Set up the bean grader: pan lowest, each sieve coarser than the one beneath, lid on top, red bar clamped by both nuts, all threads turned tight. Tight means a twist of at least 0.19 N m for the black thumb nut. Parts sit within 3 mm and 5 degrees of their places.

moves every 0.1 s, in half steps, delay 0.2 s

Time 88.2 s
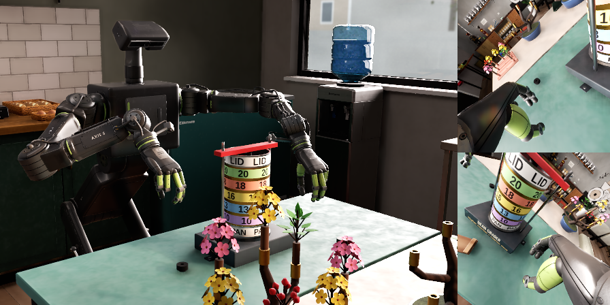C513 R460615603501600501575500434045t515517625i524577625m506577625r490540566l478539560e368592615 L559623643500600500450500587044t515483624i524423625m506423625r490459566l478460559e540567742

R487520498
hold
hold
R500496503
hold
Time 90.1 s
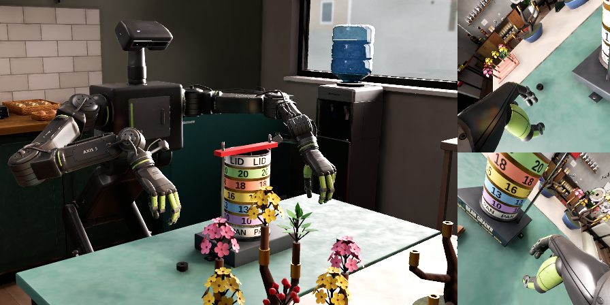C513 R458624595501600501576500435045t515517625i524577625m506577625r490540566l478539560e365595609 L563623636500600499450500587044t515483624i524423625m506423625r490459566l478460559e545567734

B549489501
B542491501
B533493500
B521496500
B509498500
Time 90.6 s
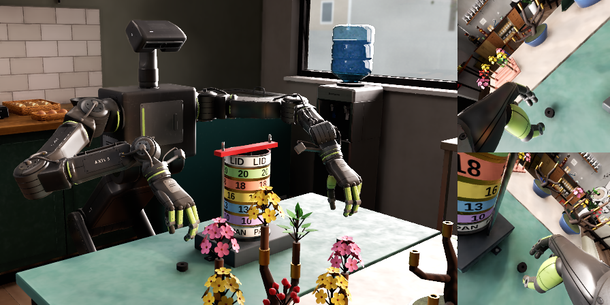C513 R472625568500600501577501436045t515517625i524577625m506577625r490540566l478539560e377594585 L577624609499600500450500587044t515483624i524423625m506423625r490459566l478460559e557567710

hold
hold
hold
hold
hold
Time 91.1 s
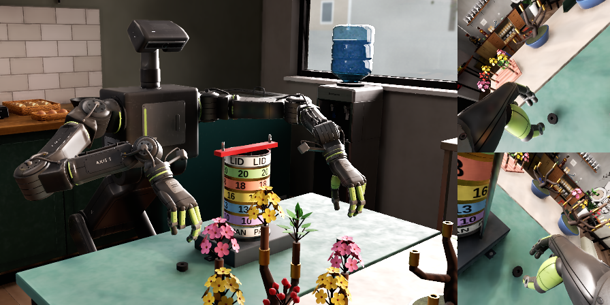C513 R473624566501600501576500436045t515517625i524577625m506577625r490540566l478539560e379594580 L578623607500600500450500587044t515483624i524423625m506423625r490459566l478460559e560567706

hold
hold
hold
hold
R499518501 L499518501
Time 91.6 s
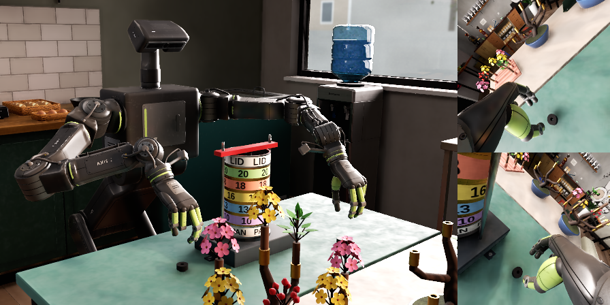C513 R474625565500600501576501436045t515517625i524577625m506577625r490540566l478539560e380594580 L579624606500600500450500587044t515483624i524423625m506423625r490459566l478460559e560567705

R496536501499500501500 L497536500
R494542500 L497542500
R494538500497502500500 L499536501500502497500
R496528501 L499526501
R497516503 L499516501500500500500
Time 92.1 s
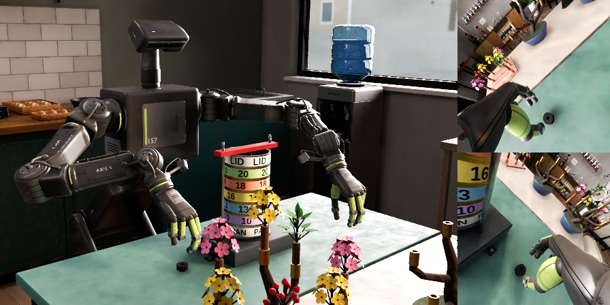C513 R473632565500600500576500435045t515517625i524577625m506577625r490540566l478539560e379597581 L578631606500600500450500587044t515483624i524423625m506423625r490459566l478460559e560570705

R499506501 L499508501
R499504501 L499504501
hold
hold
hold
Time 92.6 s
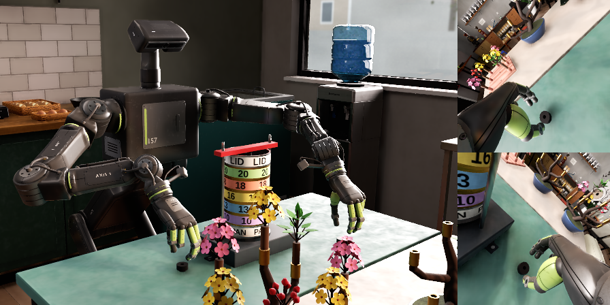C513 R473636565500600500576500435045t515517625i524577625m506577625r490540566l478539560e378598583 L578635606500600500450500587044t515483624i524423625m506423625r490459566l478460559e559572704

L496514504
L491530506
L493536507
L496530504t500494500i500505500m500505500
L497526503
R499498501 L497522503i500505500m500505500
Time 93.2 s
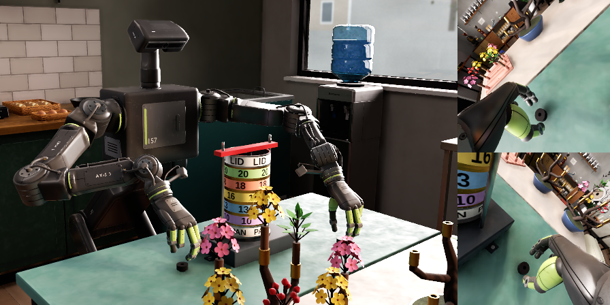C513 R473636565500600500576500435045t515517625i524577625m506577625r490540566l478539560e378598583 L577639607500600500450500587044t515483624i524423625m506423625r490459566l478460559e559575704

L499510501t500496500i500505500m500505500
Lt500497500i500505500m500505500
Lt500497500i500505500m500505500
Lt500497500i500505500m500505500
Lt500497500i500505500m500505500
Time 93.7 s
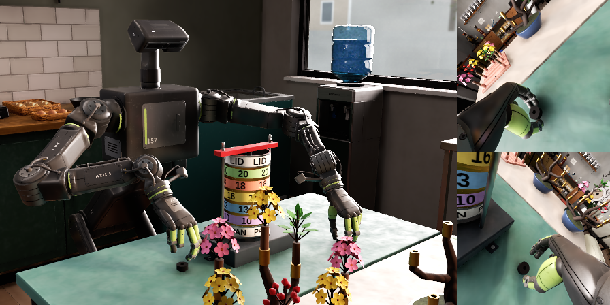C513 R473636565500600500576500435045t515517625i524577625m506577625r490540566l478539560e378598583 L577645607500600500450500587029t515476624i524431625m506431625r490459566l478460559e559577704

Lt500501500i500505500m500500499
Lt500499500i500501500m500501500
Lt501492499i499502499m500503499r500500499
Lt501485497i499504498m500507498r500500497l501500497
Lt501488497m500506498
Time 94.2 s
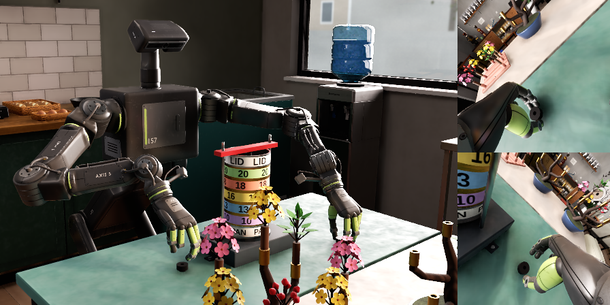C513 R473636565500600500576500435045t515517625i524577625m506577625r490540566l478539560e378598583 L577645607500600500450500587025t515476625i524437626m506434625r490459566l478460559e559577704

L499496501t501488497i499507499m500507498r500500497
L499476501r500500497l501500498e501484501
L497450503i499507498l500500498e504470507
L493422504t500488497r500500497l500500498
L484406507
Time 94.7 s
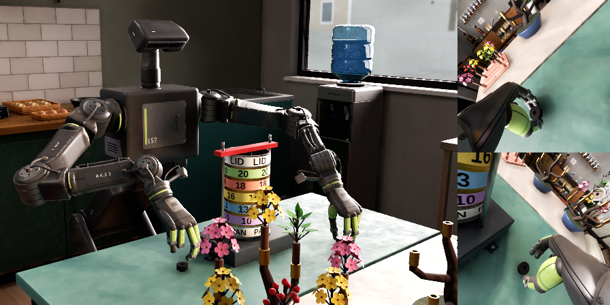C513 R473636565500600500576500435045t515517625i524577625m506577625r490540566l478539560e378598583 L577643607500600500450500587022t516473624i524436626m506435626r490459562l479460556e559576704

L476396507500494500500t500487497m500507497r499500497l500499498
L466398508500486500500t501487497l500499498e501452507
L459398509500482500500t501485496i499507498m499508497r500499497l500499498e499446501
L452402508500478500500t501484496r500499498l500499498
L450414507503474500500i499508498m499508497
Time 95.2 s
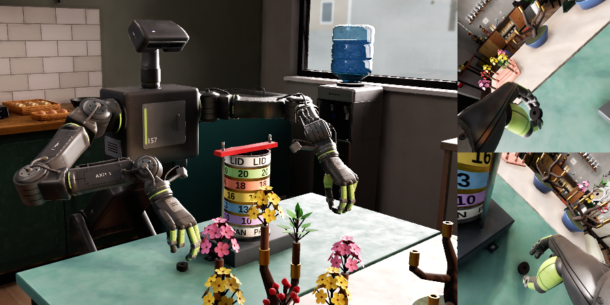C513 R473636565500600500576500435045t515517625i524577625m506577625r490540566l478539560e378598583 L572619609501600500446500584022t515474624i524437625m507435625r490460558l478459553e560565708

L455426505503470500500r500499499
L467448504501466499500
L476464501501466499500
L470458501501470499500
L459444504503476500500
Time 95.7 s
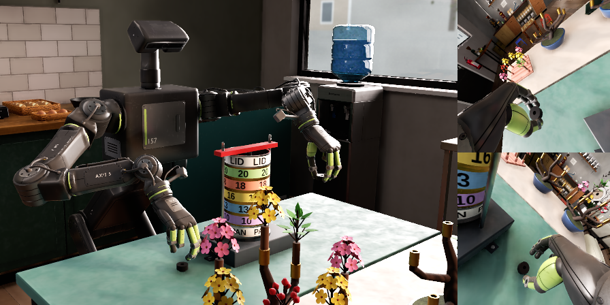C513 R473636565500600500576500435045t515517625i524577625m506577625r490540566l478539560e378599583 L561599611501600501427500568022t515473624i524437625m506436625r490458556l478459551e559554705

L446428505503484500500e479452473
L436418506501490499500
L431412506500494500500
L431414506
L433416506
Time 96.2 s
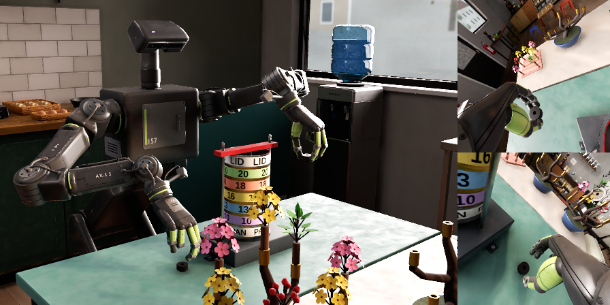C513 R473636565500600500576500435045t515517625i524577625m506577625r490540566l478539560e378599583 L552586612502600503415500553022t515473624i524437625m506436625r490458556l478459551e554543697

L433418506e466446480
L439428506e463438488
L449442505e466446494
L463460505e473462495
L476474504e480474500
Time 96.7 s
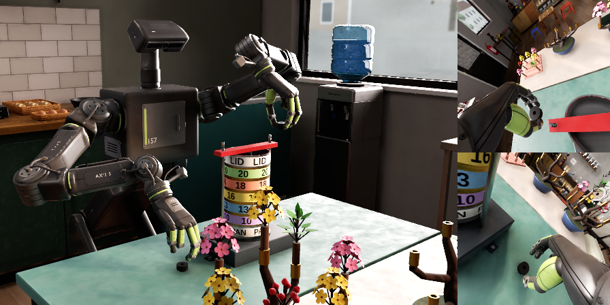C513 R473636565500600500576500435045t515517625i524577625m506577625r490540566l478539560e378598583 L534564613502600504414500551022t515473624i524437625m506436625r490458556l478459551e546529693

L486482503499500501500e486480503
L491488503e490484504
L493494504
hold
hold
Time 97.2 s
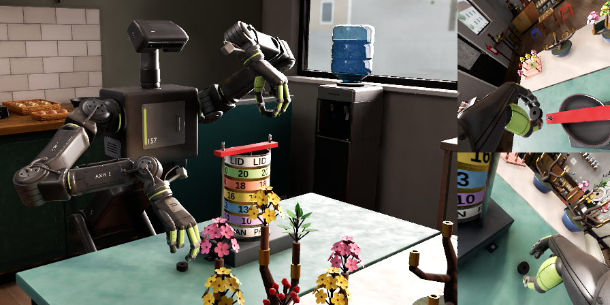C513 R473636565500600500576500435045t515517625i524577625m506577625r490540566l478539560e378599583 L526556614502600504414500551022t515473624i524437625m506436625r490458556l478459551e540522693

L500498503
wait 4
L501498504
hold
hold
hold
L503514503499500501500
L506530503497500503500
L507538504497500503500
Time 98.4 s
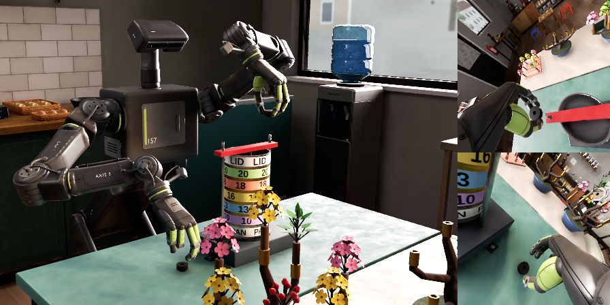C513 R473636565500600500576500435045t515517625i524577625m506577625r490540566l478539560e378599583 L525556614502600504414500551022t515473624i524437625m506436625r490458556l478459551e540522693

L507538504497500503500
L504534504
L501526504
L500518503
L499514501
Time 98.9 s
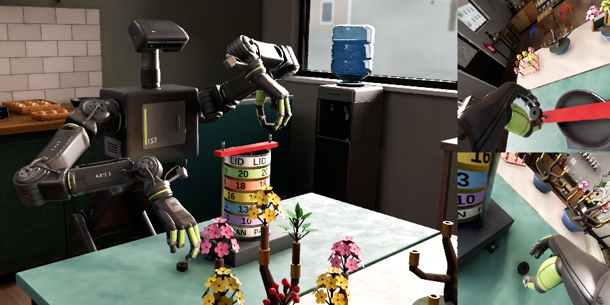C513 R473636565500600500576500435045t515517625i524577625m506577625r490540566l478539560e378599583 L527565614500600502414499551022t515473624i524437625m506436625r490458556l478459551e544527694

L499512501
L500508503
hold
hold
L501498501497498500500
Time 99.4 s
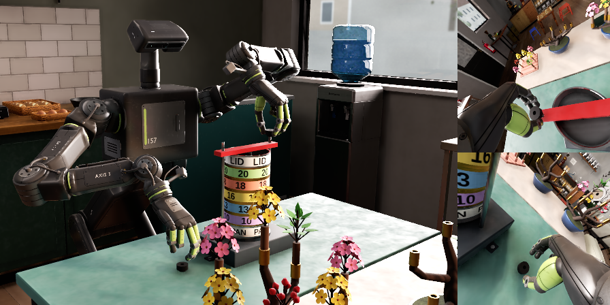C513 R472636565500600500576500435045t515517625i524577625m506577625r490540566l478539560e378599583 L526569614500600502414499551022t515473624i524437625m506436625r490458556l478459551e545528694

hold
L501498501500500500500
hold
hold
L500506503
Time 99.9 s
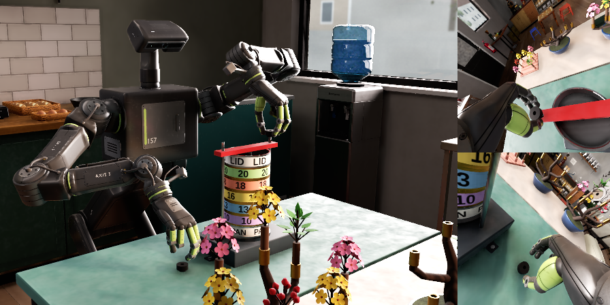C513 R472636565500600500576500435045t515517625i524577625m506577625r490540566l478539560e378599583 L526569614500600501414499550022t515474625i524438625m505436625r490458556l478459551e546529694

L500516503
L503518503t501483495m501508497r499499499e501502501
L503514503500502500500
L500506503499516499500
L501502501499530499500
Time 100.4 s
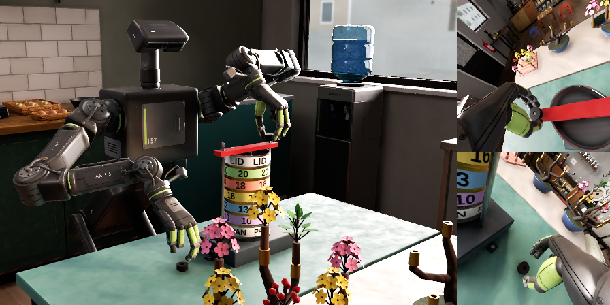C513 R473636565500600500576500435045t515517625i524577625m506577625r490540566l478539560e378599583 L526573614500600501414499551022t515474625i524438625m506436625r490458556l478458551e546529694

L503502503500536500500
L501502501500538500500
L501502501500538500500i498506498m499506498
L503502503500538500500
L503502503500538500500
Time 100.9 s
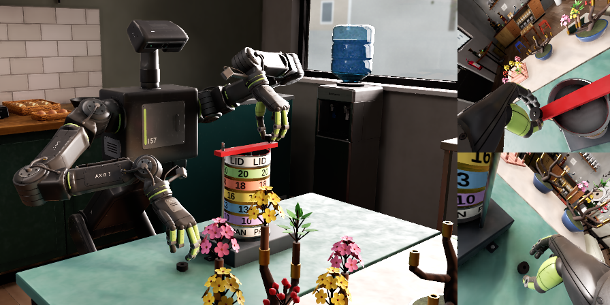C513 R472636565500600500576500435045t515517625i524577625m506577625r490540566l478539560e378599583 L526573614500600501431500573022t515475624i524439625m507437625r490457556l478458551e550532698

L503502503500538500500
L503502503500538500500e514516523
L503502503500536500500
L503502503500522500500
Lt498483495
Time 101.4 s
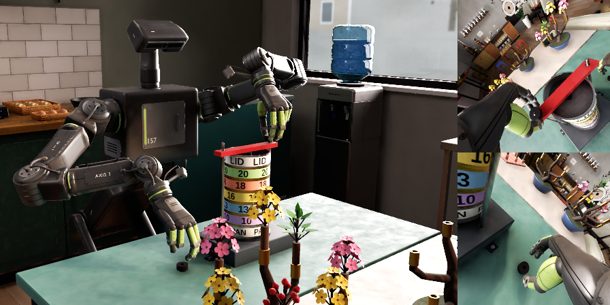C513 R472636565500600500576500435045t515517625i524577625m506577625r490540566l478539560e378599583 L526573615500600501460499592022t516474624i523438625m506437625r490457556l478458551e554537704

L504502501500502500500
hold
hold
R500514503500498500500 Lt499487497i500505499m500505499
R500528503 L503500503t500496499i500502499m500502499
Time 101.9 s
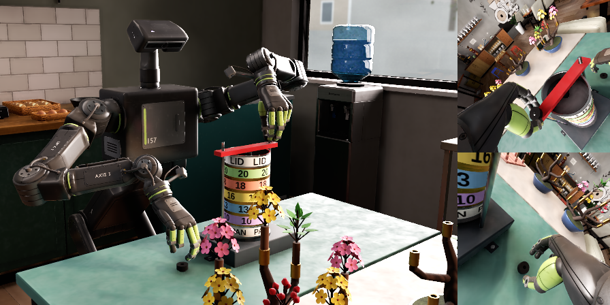C513 R472636565500600500576500435045t515517625i524577625m506577625r490540566l478539560e378599583 L526573615500600501466499594022t516474624i523438625m506437625r490457556l478458551e554538705

R499532501 Lt500501500i500499500m500499500
R500528500t500506500i500495500m500495500 L503498503t500503500i499497500m500497500
R501524501 L503482503t500505500i499495500m500495500
R500518503t500506500i500495500m500495500 L501462504t499510500i500485500m500487500r500501504l500501504
R499510504t500505500i500495500m500495500 L501446507r500501503l500501503
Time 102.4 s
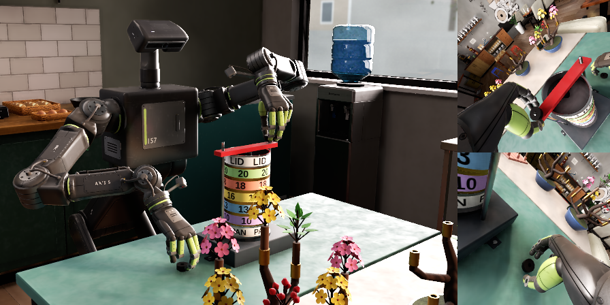C513 R472643565500600500577500436040t515519625i524574625m506574625r490540566l478539560e377601584 L526573614500600501466499594027t516477624i523435625m506435625r490457556l478458551e554538705

Rt500505500i500495500m500495500 L507444513t499503500i501492500r500502507l501502506
Rt500506500i500495500m500495500 L524454524r500501504l500500503
Rt500506500i500495500m500495500 L539470537l500500503
R501498501t500501499i500499500m500495500 L541482539r500500502l500500502e509504541
Rt500504499i500498500m500499500 L532492533e507504533
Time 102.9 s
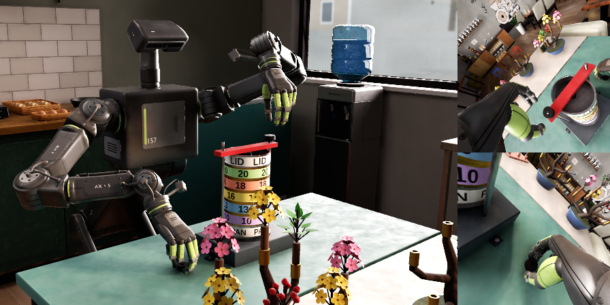C513 R472645565500600500577500436026t515526625i524567626m506567625r490540566l478539560e377602585 L530561618501600501466499594046t515484624i524423625m506423625r490459562l478460556e553535707

Rt501511497i499496499m500497498r500500498l501501499 L517496517r500500502e504502518
Rt501515496i499494498m500496497r500500497l501500497 Lr500500502l501500501
Rt501513497l501501497 L499498501
Rm500495498r500500497
R500494503r500500497l501500498 L497500500500500503500t500504500i500496500m501496500l500501501
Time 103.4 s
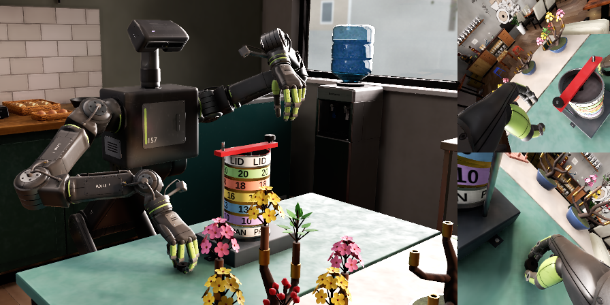C513 R472645565500600500577500436023t515528624i524566625m506566625r490540564l479539558e377602585 L536559623501600501466499594046t515484624i524423625m506423625r490459565l478460559e555536714

R500474503l500500498 L489508489503500509500
R503450503i499493499r500500497l500500498 L479520476504500516500m500497500
R507432504500496500500 L472528469507498524500
R511424509500490500500r500501497l500501498 L471528467507498527500
R511422509500480500500 L476522473504498521500
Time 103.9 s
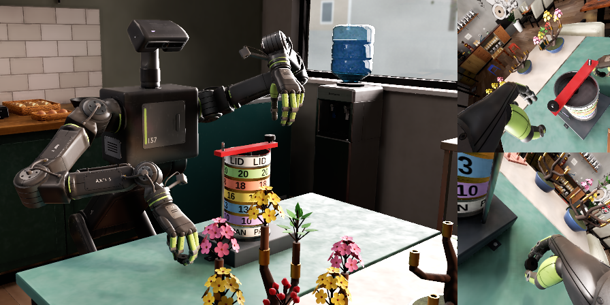C513 R473639566500600500577500436023t515528624i524566626m507566625r490540560l479540554e377600584 L533562619492600504466494594053t515487624i524419625m506419625r490459566l478461560e555537711

R510430510501470499500 L483516483503500511500
R511428511501466499500r500501498l500501498 L487508493
R515426513500464500500 L492504497
R517424514500464500500
R518424513500464500500i499493498r500501499
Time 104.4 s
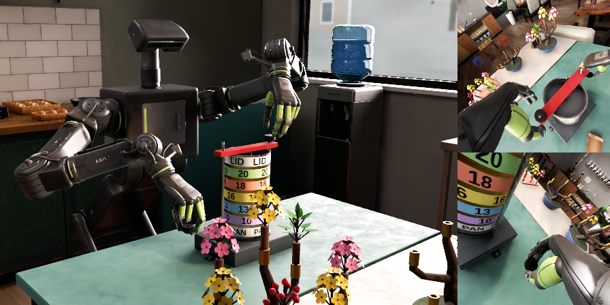C513 R476619568500600500590500456023t515528624i524566626m507566625r490541557l478541552e380593580 L527567614479597508467486593053t515487624i524419625m506419625r490459566l478461560e555539704

R514426509500464500500
R510428504501464499500e524470488
R506432500501464499500e526470489
R504432501500464500500e531468489
R510424507500466500500
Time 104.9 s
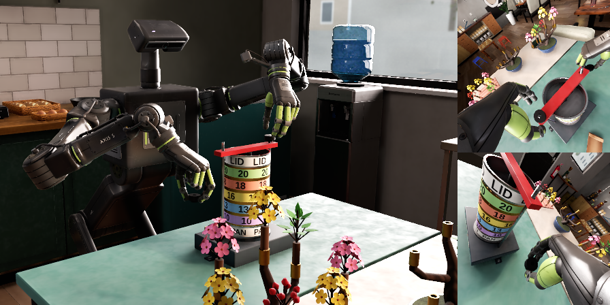C513 R480602569500600500599500485023t515528624i524566626m507566625r490542556l478542551e387586576 L527568613479597508467486593053t515487624i524419625m506419625r490459566l478461560e555540703

R517414514500470500500
R528408529500476500500
R535408541500484500500
R540414550500492500500
R543420553
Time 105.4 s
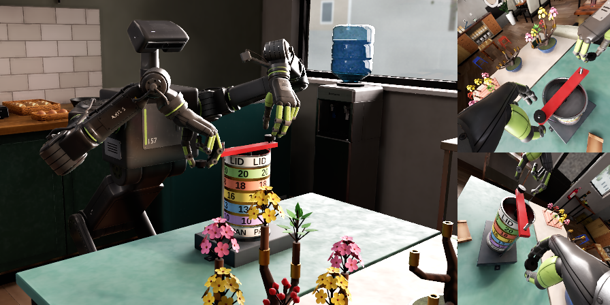C513 R485578573500600501599500515023t515528624i524566626m507566625r490542556l478542551e400575574 L527567613479598508467486593053t515487624i524419625m506419625r490459566l478461560e554540703

R542432549 L499498501
R535446541
R524464530t503512497m499495499r499501500
R515476521
R508486514
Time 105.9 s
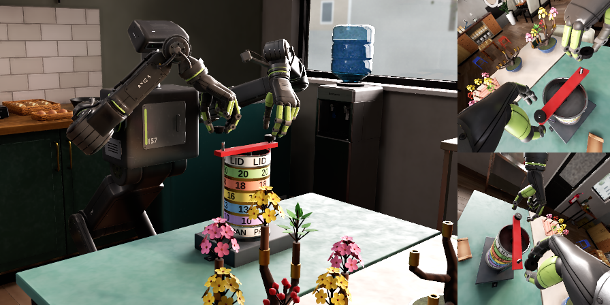C513 R495562584500600501599500517023t515528624i524566626m507566625r490542556l478542551e416563575 L527567614479597507467486593053t515487624i524419625m506419625r490459566l478461560e554540703

R506492511
R504496507
Rt501513497
Ri499492498
Rt500514497
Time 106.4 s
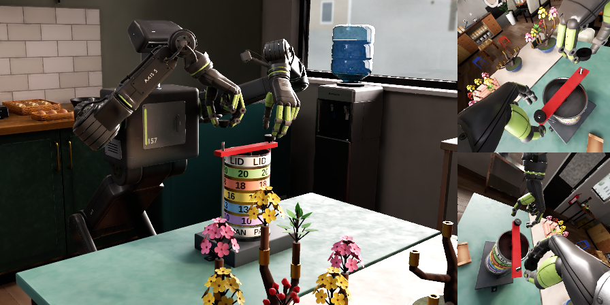C513 R498558588500600501599500517023t516528625i524566626m506565625r490543556l478542551e419560576 L527568613479597507467486593053t515487624i524419625m506419625r490459566l478461560e554540703

hold
Rt501514496
hold
hold
hold
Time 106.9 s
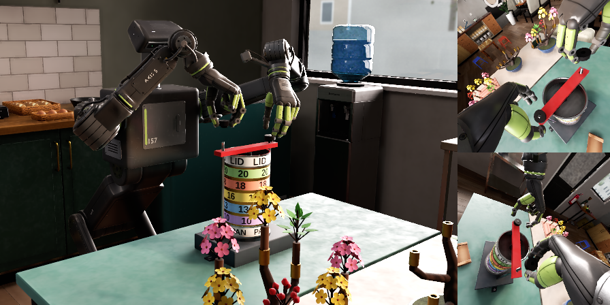C513 R498558588500600501599500517023t515528625i524566626m506565625r490543556l478542551e419560576 L527568613479597507467486593053t515487624i524419625m506419625r490459566l478461560e554540703

hold
R497500503 L497498500
hold
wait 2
R497514503
R494530506i498491497m500495498
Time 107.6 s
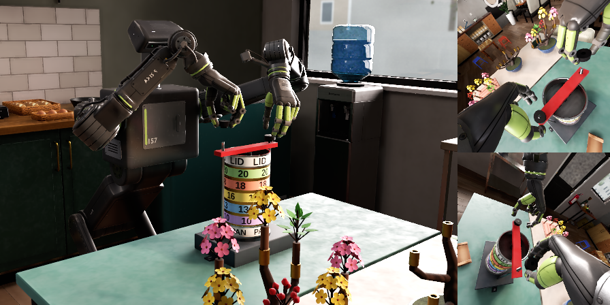C513 R498559588500600501599500517023t515528624i524566626m506565625r490543556l478542551e419560576 L527567613479597507467486593053t515487624i524419625m506419625r490459566l478461560e554540703

R493536504
R496530501
R497524503
R499518504
R499512501
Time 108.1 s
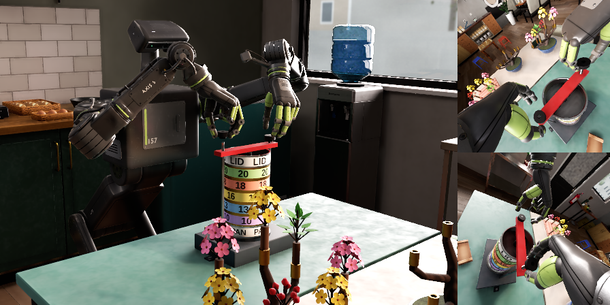C513 R497566588500600501599500517023t515528624i524566625m506565625r490543556l478542551e417565575 L527568613479597507467486593053t515487624i524419625m506419625r490459566l478461560e554540703

R499508501
hold
R499500501t502515496
hold
hold
